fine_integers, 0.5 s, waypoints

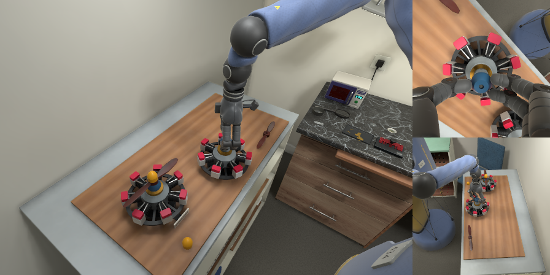R 629 -189 139, 2 0 -100, -81 59 -2, 30, tips 0 -28 159, 15 25 160, -15 24 160. Base. Camera 249 267 672, 54 -51 -66, -66 -75 4
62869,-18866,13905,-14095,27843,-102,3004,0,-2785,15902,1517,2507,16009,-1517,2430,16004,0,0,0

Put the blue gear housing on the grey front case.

62869,-18866,12105,-14094,27837,-98,1553,0,-2202,15668,1517,2010,15805,-1517,2036,15814,1,22,-1
